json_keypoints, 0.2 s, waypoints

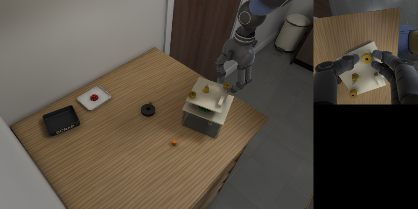R 574 -238 179, 1 0 -100, -96 27 -1, 30, tips 0 -27 176, 15 25 178, -15 25 178. Base. Camera 386 428 754, 41 -53 -74, -77 -63 3
{"arm": {"points": [572.8, -237.8, 298.7, 597.5, -245.0, 178.9, 549.6, -231.4, 178.5], "thumb": [0.0, -26.9, 176.1], "index": [15.2, 25.4, 178.2], "middle": [-15.2, 25.4, 178.0]}, "base": [0.0, 0.0, 0.000]}

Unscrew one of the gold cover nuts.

{"arm": {"points": [571.9, -239.4, 299.4, 592.0, -254.6, 179.5, 553.3, -223.4, 179.4], "thumb": [0.0, -27.0, 176.1], "index": [15.2, 25.5, 178.1], "middle": [-15.2, 24.8, 177.9]}, "base": [0.1, 0.1, 0.001]}
